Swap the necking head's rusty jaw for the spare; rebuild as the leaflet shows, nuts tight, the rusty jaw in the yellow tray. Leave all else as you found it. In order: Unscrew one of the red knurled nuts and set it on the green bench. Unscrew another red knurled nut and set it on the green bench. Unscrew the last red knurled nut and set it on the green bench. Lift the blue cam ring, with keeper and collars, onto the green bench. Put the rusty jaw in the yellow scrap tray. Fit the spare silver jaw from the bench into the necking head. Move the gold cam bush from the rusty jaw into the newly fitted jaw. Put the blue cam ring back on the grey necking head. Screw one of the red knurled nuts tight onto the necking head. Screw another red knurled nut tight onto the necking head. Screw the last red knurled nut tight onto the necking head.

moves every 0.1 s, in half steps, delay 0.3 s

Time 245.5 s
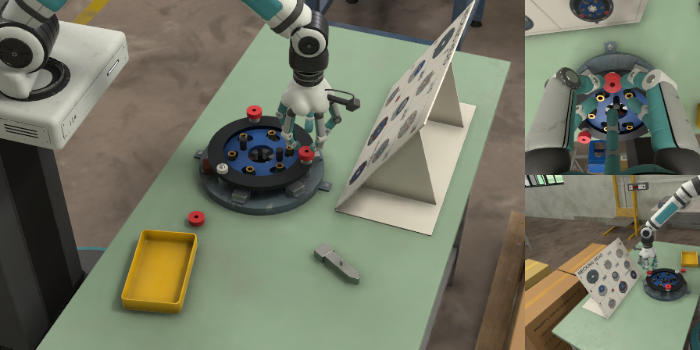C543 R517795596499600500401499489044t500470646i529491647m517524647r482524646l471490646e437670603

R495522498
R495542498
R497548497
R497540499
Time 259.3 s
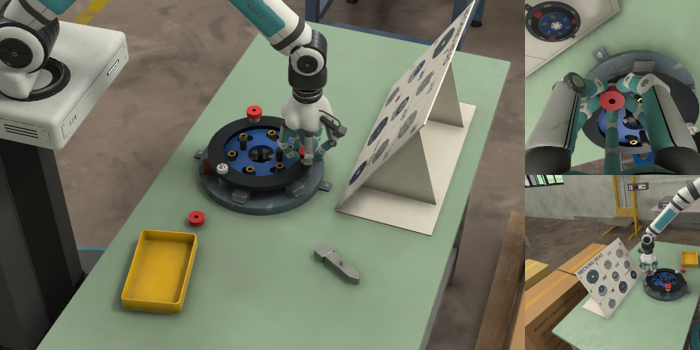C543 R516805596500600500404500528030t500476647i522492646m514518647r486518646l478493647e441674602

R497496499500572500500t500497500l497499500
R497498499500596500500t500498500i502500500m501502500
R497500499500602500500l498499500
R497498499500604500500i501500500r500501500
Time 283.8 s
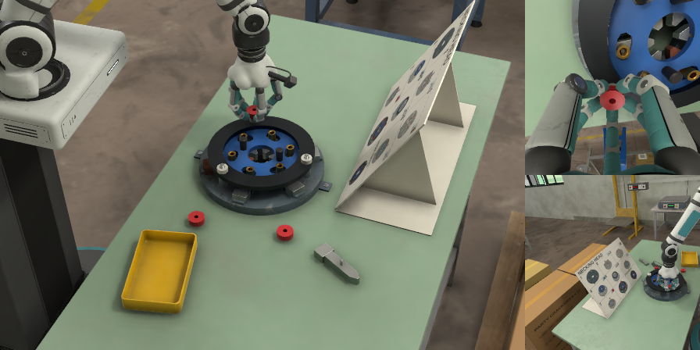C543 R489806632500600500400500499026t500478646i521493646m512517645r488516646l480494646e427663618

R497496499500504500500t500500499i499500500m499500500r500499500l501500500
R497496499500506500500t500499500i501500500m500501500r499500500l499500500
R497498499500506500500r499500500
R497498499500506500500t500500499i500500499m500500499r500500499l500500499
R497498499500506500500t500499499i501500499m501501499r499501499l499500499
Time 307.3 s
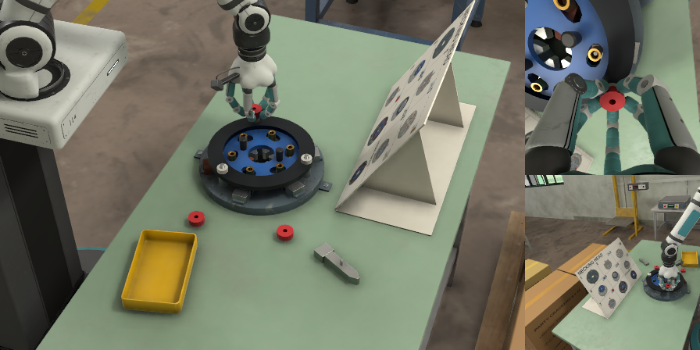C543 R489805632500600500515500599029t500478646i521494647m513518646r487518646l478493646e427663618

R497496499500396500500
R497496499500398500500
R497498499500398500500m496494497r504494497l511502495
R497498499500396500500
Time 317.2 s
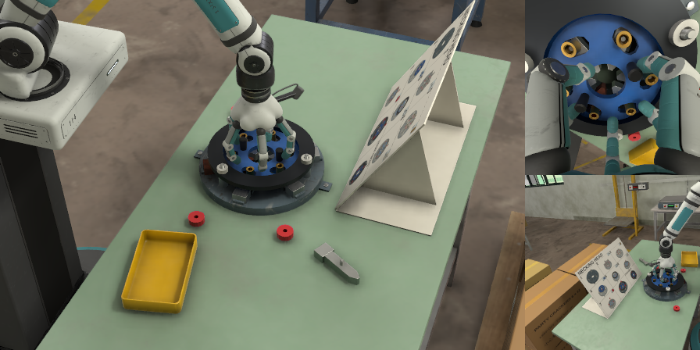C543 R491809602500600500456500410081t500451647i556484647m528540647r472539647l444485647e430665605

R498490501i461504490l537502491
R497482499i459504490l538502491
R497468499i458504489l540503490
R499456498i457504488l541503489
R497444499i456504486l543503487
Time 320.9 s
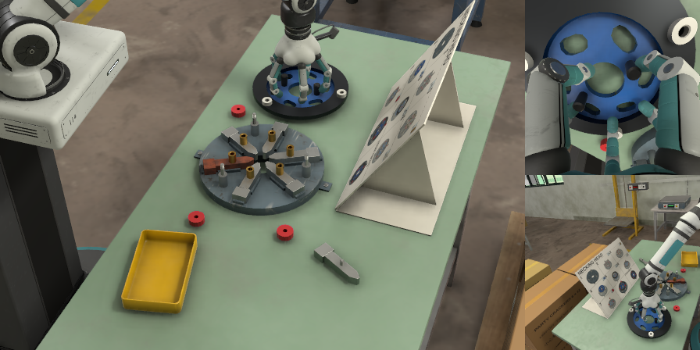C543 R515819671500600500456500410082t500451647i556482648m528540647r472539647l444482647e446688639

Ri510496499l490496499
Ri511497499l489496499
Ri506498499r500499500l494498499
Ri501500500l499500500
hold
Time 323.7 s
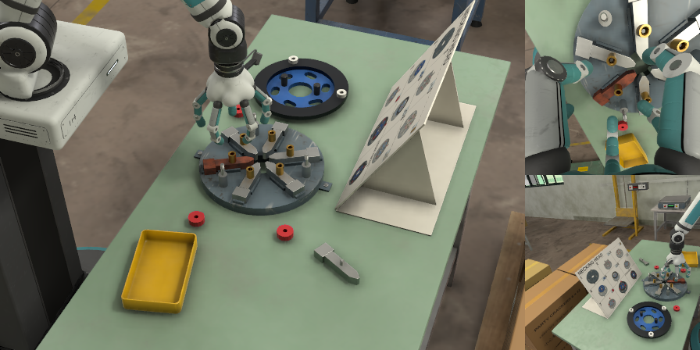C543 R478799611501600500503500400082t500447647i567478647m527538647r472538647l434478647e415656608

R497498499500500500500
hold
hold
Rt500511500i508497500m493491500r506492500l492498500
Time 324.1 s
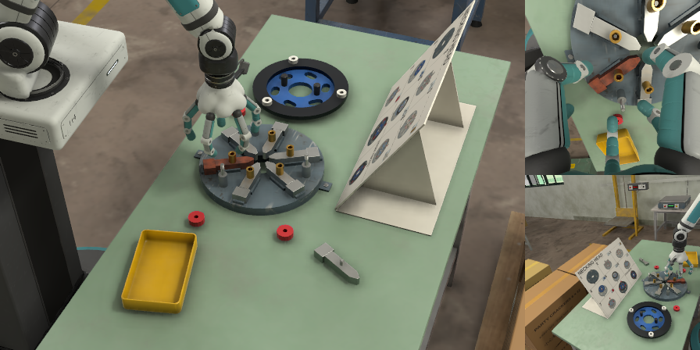C543 R473800603500600500513500401082t500447647i567478647m527538647r472538647l434478647e413655606

Rt500518502i514495498m494492502r506492502l487496498
Rt500518501i519494495m494492501r506492501l481494495
Rt500519500i519494494m493491500r507491500l481494494
Ri519494492m493491498r507490498l482494492
Rt500508499i517494491m495493499l484494492
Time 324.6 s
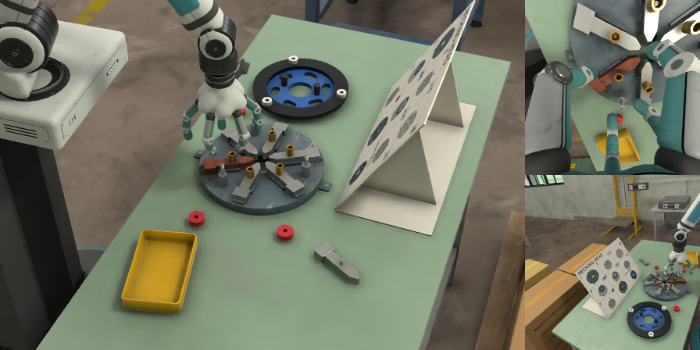C543 R473800603500600500513500401063t500460648i576475646m523532648r477532648l425476646e413655606

Ri515495492r503496499l487495493
Ri511497494l491497496
Ri508498496l493498497
Ri507498495l494498497
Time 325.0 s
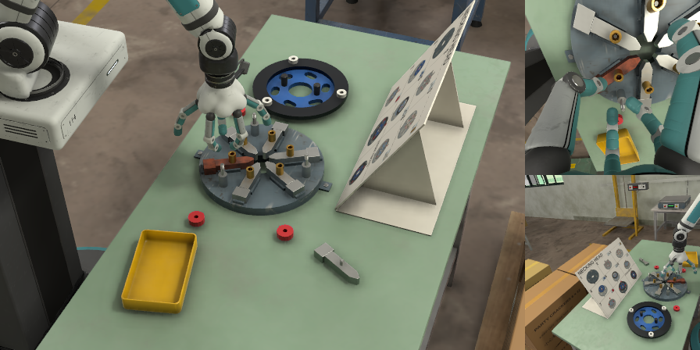C543 R473800603500600500513500401039t500475647i596469639m516523647r483523647l406470639e414655606

Ri506498496l494498496
Rl494498496
R497502499
R497520499
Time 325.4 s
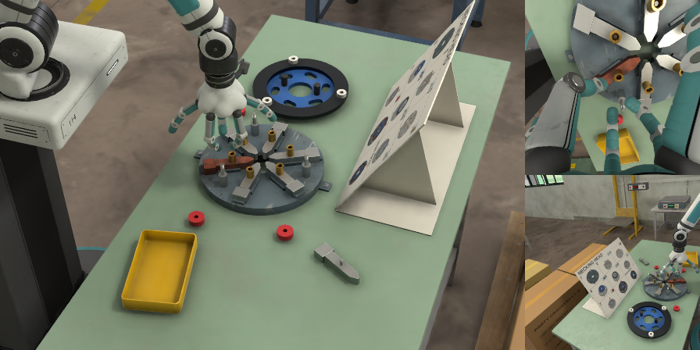C543 R473800603500600500513500401036t500475647i609465631m515522647r484522646l394465633e414655606

R500542500l498500499
R500556500
R499560498
R497550499
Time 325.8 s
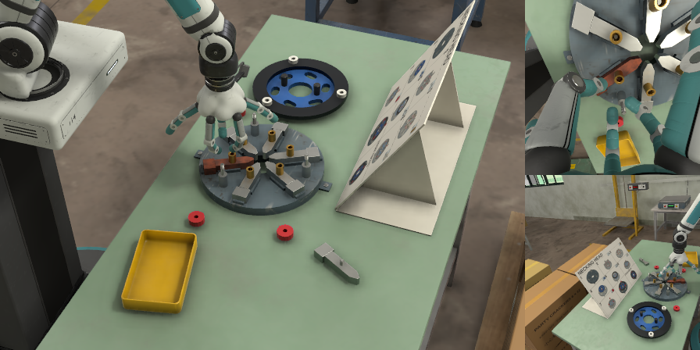C543 R473804603500600500513500401036t500475647i612464629m515522647r484522646l389464630e415656606

R497534499
R497516499
R497504499
hold
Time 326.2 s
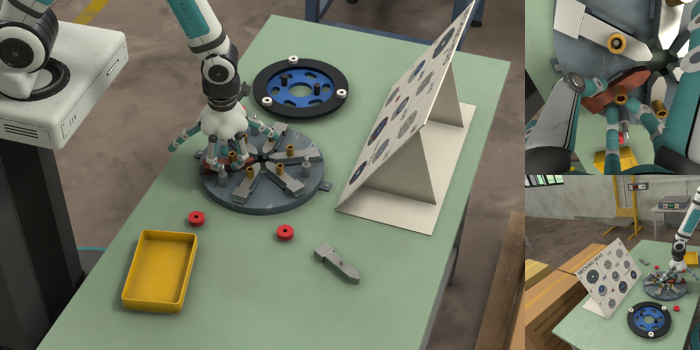C543 R474816603500600500513500401036t500475647i612464629m515522647r484522646l388464629e426662605

hold
Rt500511500m495493501r505493501
Rm492488495r508489496
Rm491487494r509488495
Rt500506499m490485491r510485491
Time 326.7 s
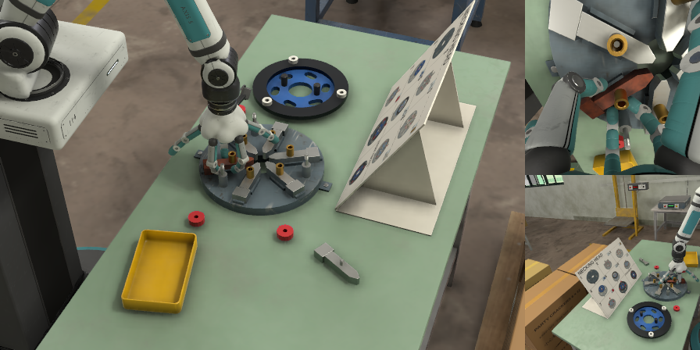C543 R473817603500600500513500401036t500475647i612464629m515522647r484522646l388464629e428663605

Rt500509497m492484491
Rt500512494m492484490
Rt500516491m493484490
Rt500519488m493484489
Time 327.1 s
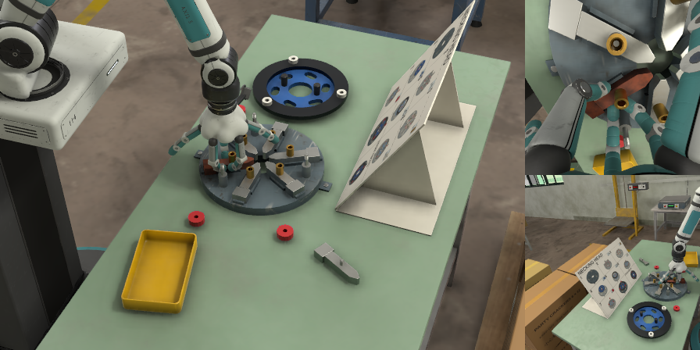C543 R474817603500600500513500401019t500482649i612464629m509515645r491515645l388464629e428663605

Rt500522486
hold
hold
R497480499
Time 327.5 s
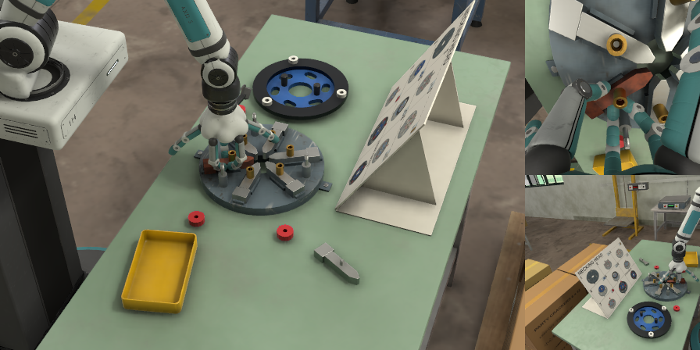C543 R474817603500600500513500401017t500482648i612464629m509513644r491514644l388464629e428663605

R497460499
R497438499
R496422495500498500500
R488422477500486500500
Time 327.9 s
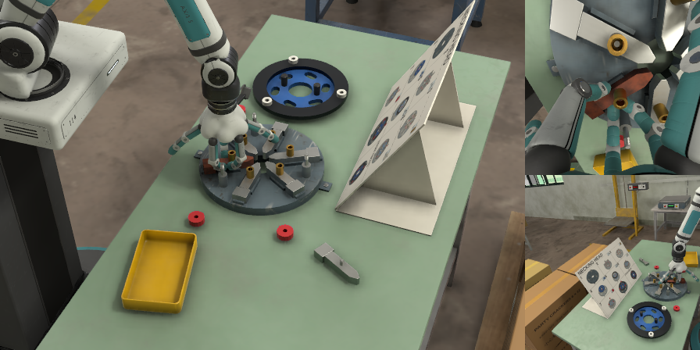C543 R473816603500600500513500401017t500483648i612464629m509513644r492514644l388464629e427662605

R478434455500474500500
R468460431500466500500
R460486414500462500500
R455498407500460500500
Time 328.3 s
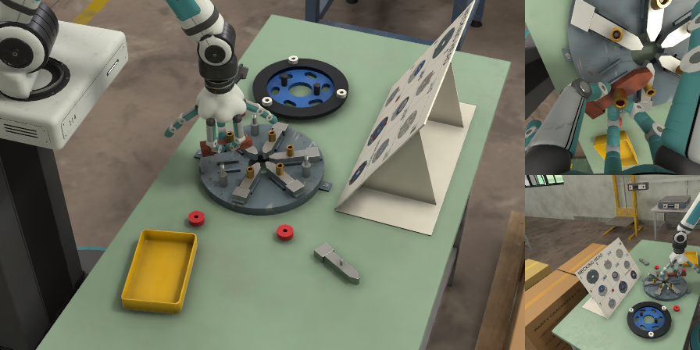C543 R473803602501600500515500401017t500483648i612464629m509513644r492514644l388464629e414655605

R457498405498460501500
R455498406498462501500
R455498407498462501500
R455498407498460501500
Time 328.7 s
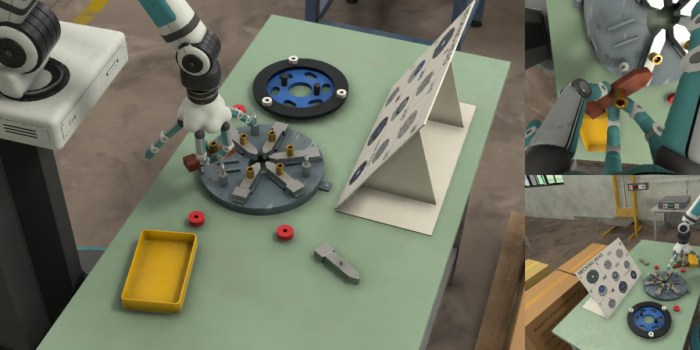C543 R464797584501600501544500410017t500483648i612464629m509513644r492514644l388464629e405652600

R457498405498460501500
R457498405498462501500
R455500407498462501500
R458508409498460501500
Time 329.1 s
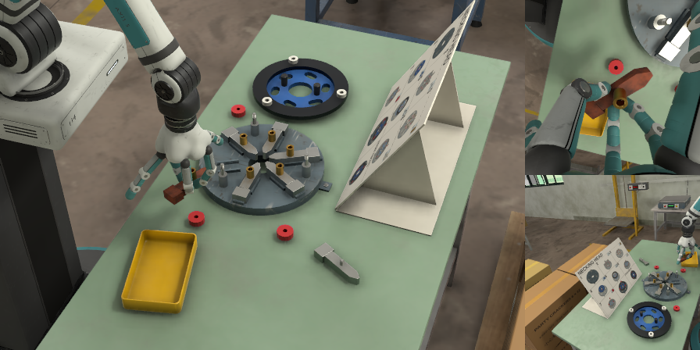C543 R455797563501600501569500428017t500483648i612464629m509513644r492514644l388464629e402652594

R459524412498460501500
R468552433498462501500
R478574455498462501500
R490580478498466501500
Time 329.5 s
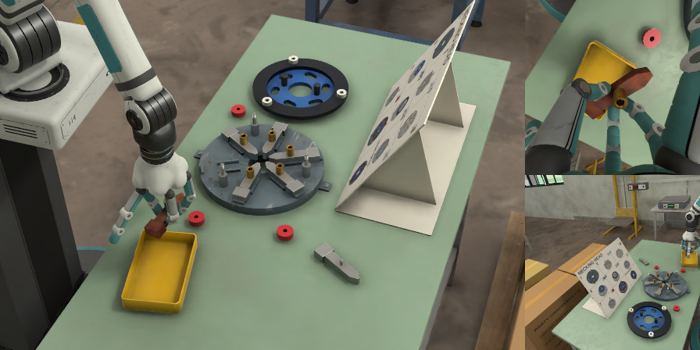C543 R447797545501600501585500448017t500483648i612464629m509513644r492514644l388464629e401654586

R497572492498474501500
R498554501498486501500
R499536503
R499516503
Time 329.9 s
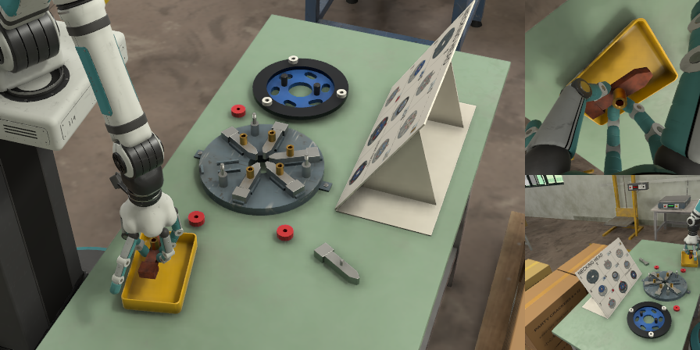C543 R441810532500600501597500475017t500483648i612464629m509513644r492514644l388464629e408662571

hold
hold
R498498501
hold
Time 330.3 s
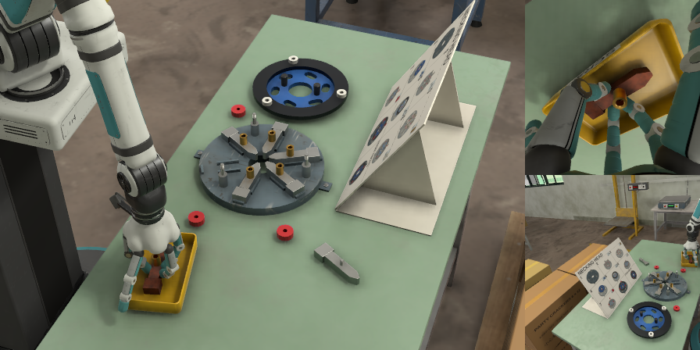C543 R441822532500600500599500484017t500483648i612464629m509513644r492514644l388464629e413667565

hold
R499498503
hold
hold
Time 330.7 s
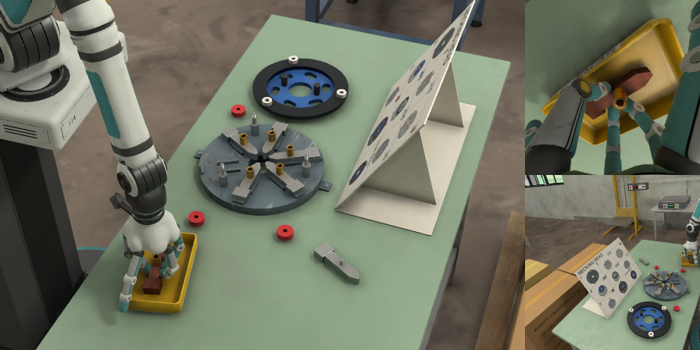C543 R441822532500600500599500484017t500483648i612464629m509513644r492514644l388464629e413667565

R498498501
hold
Rt500488498m505507500r495507500
hold
Rt500489497m505507499r495507499
R498500501t500492500m506508500r494507500
Rt500500501m504505501r496504501
Rt500504502m502502503r497501503
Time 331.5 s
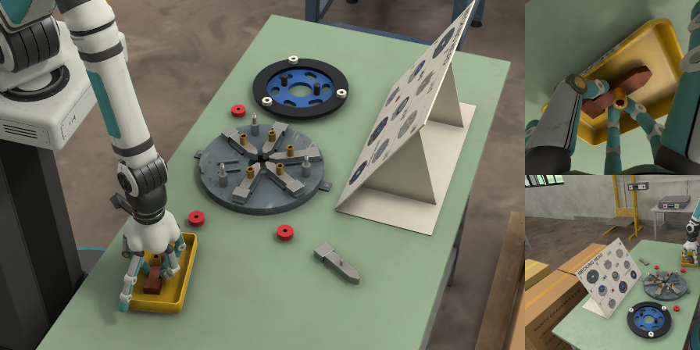C543 R441822532500600500599500484027t500476646i612464629m511516644r490518644l388464629e413667565

Rt500510502r499499502
Rt500505501m499498502
Rt500502500
Rt500498499
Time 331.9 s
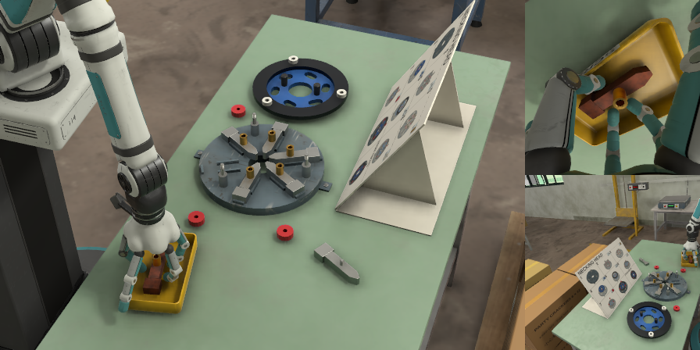C543 R441822532500600500599500484041t500471646i612464629m516523644r485523644l388464629e414667565

Rr500499501
hold
hold
R498472501
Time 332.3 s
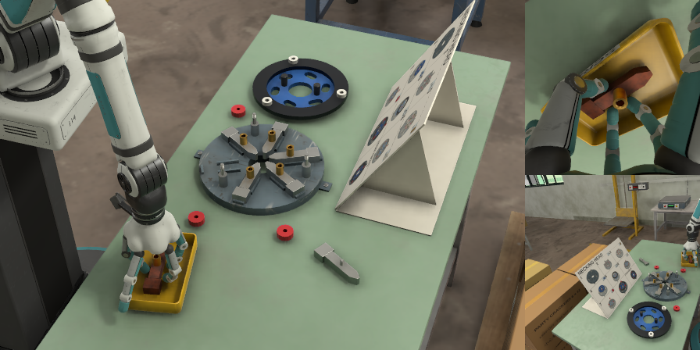C543 R441822532500600500599500484036t500476647i612464629m516522647r484522646l388464629e414667565

R500442500500504500500
R509420501499522498500
R526414502500544500500
R558436503500560500500
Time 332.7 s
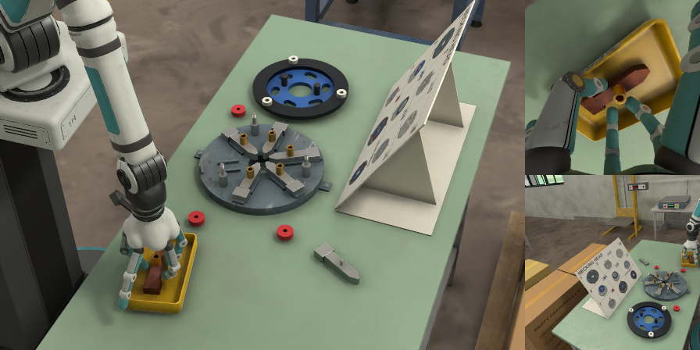C543 R441818532500600500599500484036t500475646i612464629m515522647r484521647l388464629e412666567

R590464503500566500500
R605486504502568499500
R607496503502568499500
R607500503502568499500
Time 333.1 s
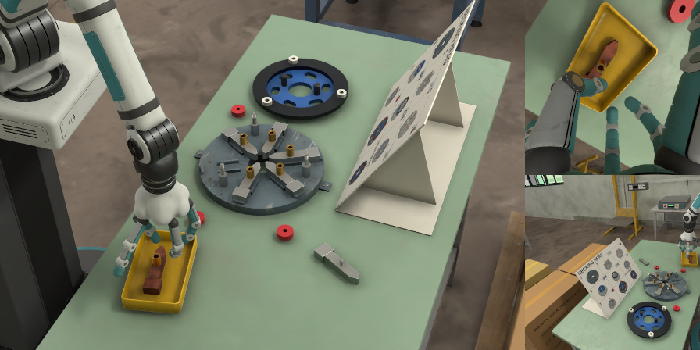C543 R450803532500600499586499450036t500475646i612464629m515522647r484521647l388464629e407659577

R607498503499568498500
R605498504499568498500
R605498504499568498500
R607500503499568498500
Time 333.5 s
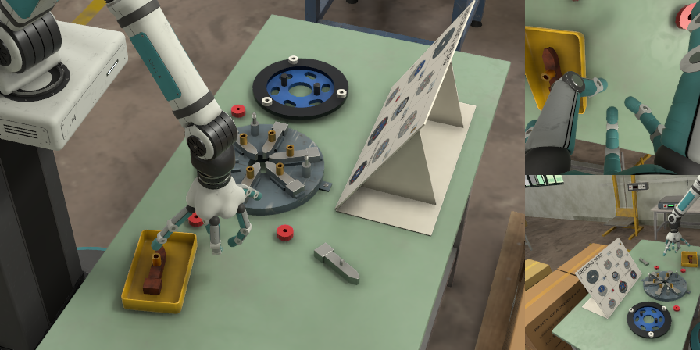C543 R475802533499600500549500413036t500475646i612464629m515522647r484521647l388464629e418664576

R607498503501568497500
R604498502501568497500
R602500503499568498500
R594512504499568498500
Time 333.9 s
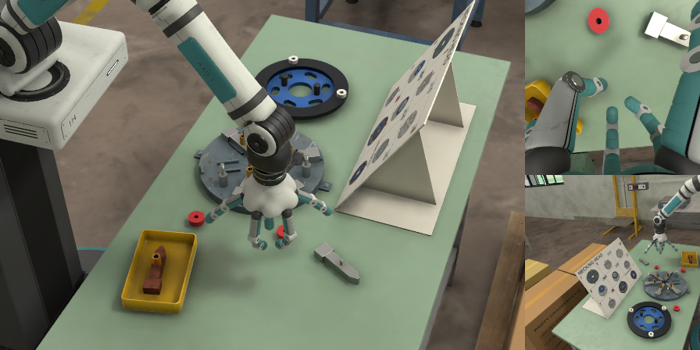C543 R499802534499600500499500400036t500475646i612464629m515522647r484521647l388464629e431673575

R577526503499568498500
R547536501499568498500
R519538500499564498500
R502522499499540498500
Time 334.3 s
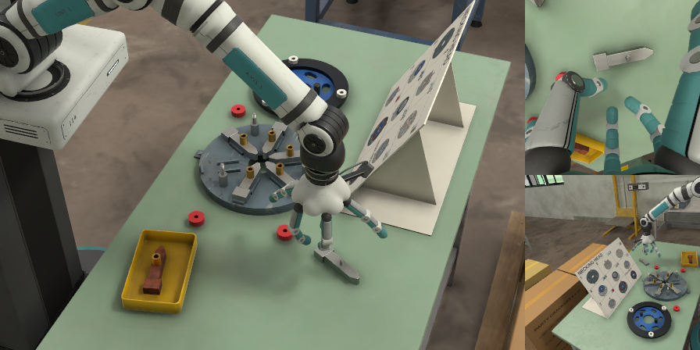C543 R521804535500600500449500414036t500475646i612464629m515522647r484521647l388464629e443685574

hold
R498498501
hold
R500502500
